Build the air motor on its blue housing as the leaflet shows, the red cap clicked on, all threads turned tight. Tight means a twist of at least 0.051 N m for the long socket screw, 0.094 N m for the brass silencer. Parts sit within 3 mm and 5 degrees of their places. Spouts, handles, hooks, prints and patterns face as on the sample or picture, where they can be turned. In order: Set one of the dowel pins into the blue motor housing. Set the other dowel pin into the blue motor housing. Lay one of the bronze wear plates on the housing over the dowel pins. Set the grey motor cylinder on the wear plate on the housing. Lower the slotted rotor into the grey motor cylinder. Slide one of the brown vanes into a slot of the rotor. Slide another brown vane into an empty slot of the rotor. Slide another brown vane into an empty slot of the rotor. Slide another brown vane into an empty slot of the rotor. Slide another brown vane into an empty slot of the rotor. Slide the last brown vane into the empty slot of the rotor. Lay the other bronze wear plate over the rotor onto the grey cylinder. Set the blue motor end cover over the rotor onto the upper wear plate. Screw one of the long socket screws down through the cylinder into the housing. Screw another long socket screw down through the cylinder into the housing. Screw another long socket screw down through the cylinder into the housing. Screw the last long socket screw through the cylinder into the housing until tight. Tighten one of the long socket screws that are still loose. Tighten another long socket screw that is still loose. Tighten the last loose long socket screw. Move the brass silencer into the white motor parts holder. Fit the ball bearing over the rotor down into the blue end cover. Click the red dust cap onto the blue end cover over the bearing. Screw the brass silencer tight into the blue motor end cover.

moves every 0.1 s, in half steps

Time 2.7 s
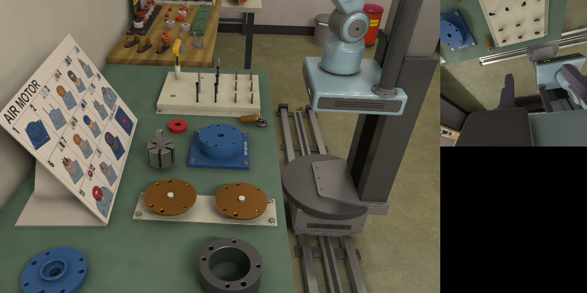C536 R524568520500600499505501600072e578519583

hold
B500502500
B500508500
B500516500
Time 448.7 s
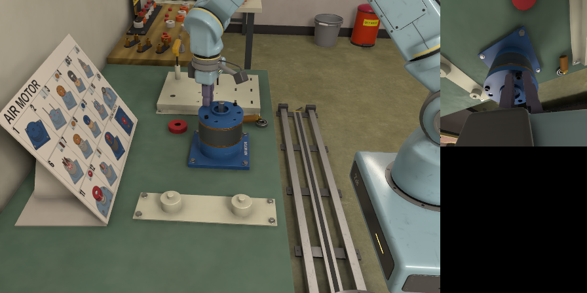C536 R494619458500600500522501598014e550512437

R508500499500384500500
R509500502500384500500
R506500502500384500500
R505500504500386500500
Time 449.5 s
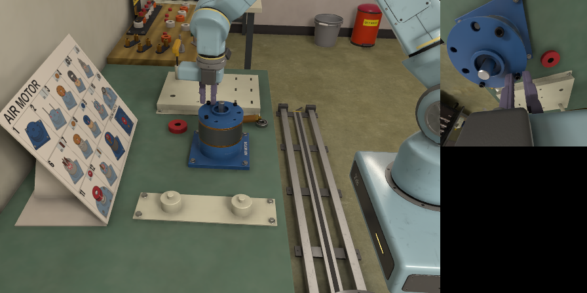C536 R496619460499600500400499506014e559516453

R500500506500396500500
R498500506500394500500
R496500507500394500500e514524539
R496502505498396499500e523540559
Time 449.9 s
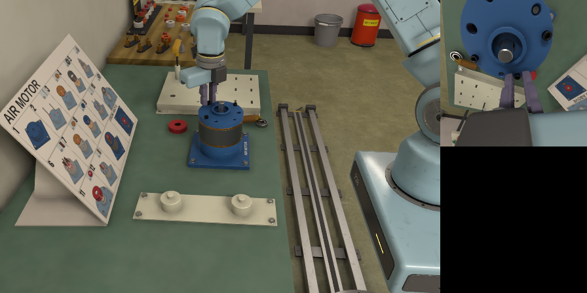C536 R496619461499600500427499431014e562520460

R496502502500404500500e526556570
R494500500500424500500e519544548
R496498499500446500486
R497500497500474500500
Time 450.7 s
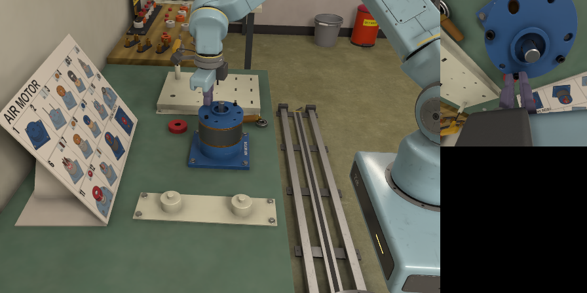C536 R495619461499600500471499404008e566528471

hold
hold
R501500498500524500500
R503500497500552500500
R503502497500578500500e483466462
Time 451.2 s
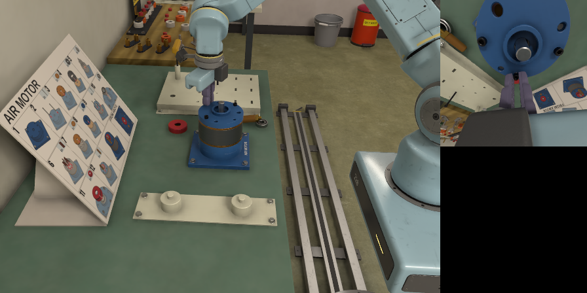C536 R495619461499600500447499415008e566527469

R504502495500596500500e471448433
R502500494500602500500
R502500494500604500500
R501500496500608500500
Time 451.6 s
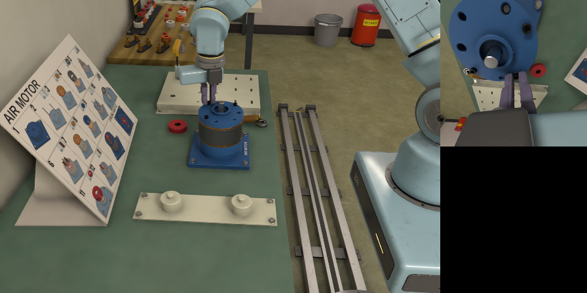C536 R496619460499600500402499478008e561519458

R500500494500608500500
R500500494500610500500
R498500493500612500500
R497500495500610500500
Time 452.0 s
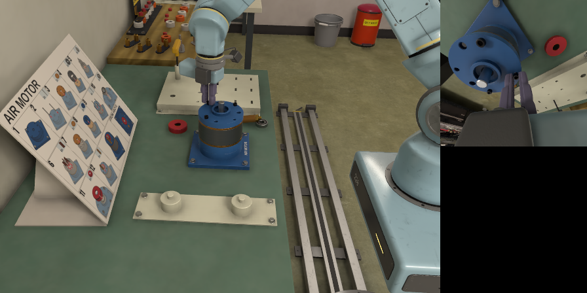C536 R495619459499600500419500558008e558515451

R497500495500614500500
R495500496500616500500
R494500498500616500500
R494500498500616500500
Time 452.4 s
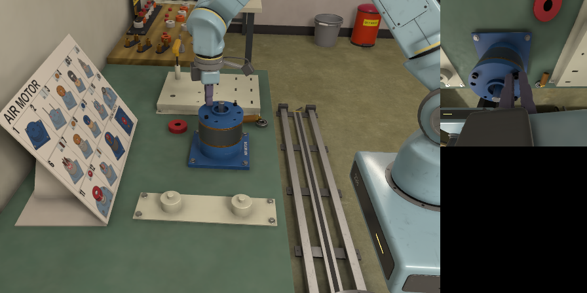C536 R495619459499600500493500600008e553513443

R493500499500614500500
R494500500500616500500
R494500500500614500500
R496500502500616500500
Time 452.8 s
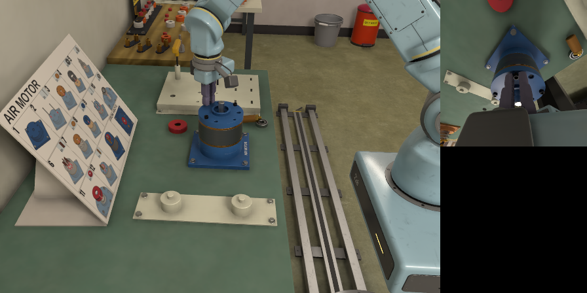C536 R494619459499600500572500569008e548512435

R497500503500614500500
R497500503500618500500
R499500504500614500500
R499500504500614500500
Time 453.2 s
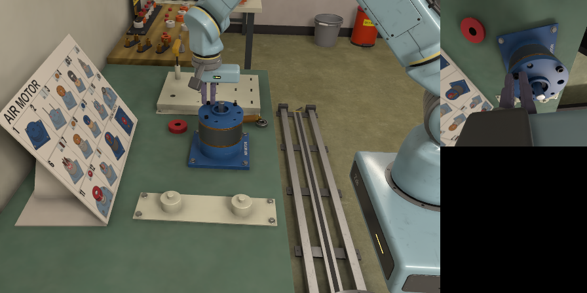C536 R493619460500600500599500487008e544513426

R500500503500616500500
R502500504499616502500e482506472
R503500503499616502500
R503500503500614500500
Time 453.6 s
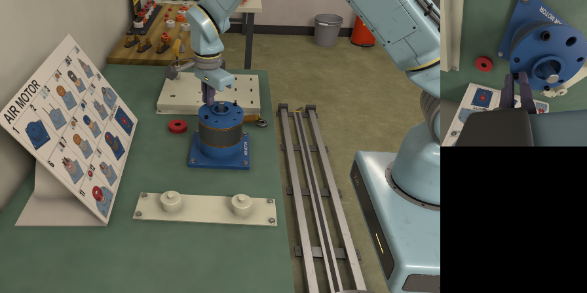C536 R494620460499600500553500415008e539514419

R504500501500616500500
R503500500500614500500
R504500498500614500500
R504500498500616500500
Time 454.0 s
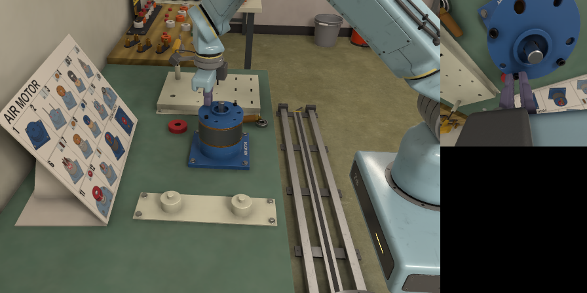C536 R495620461500600500467500406008e533518409

R504500495500616500500e477522459
R503500497500602500500
R501500496500580500500
R500500497500552500510
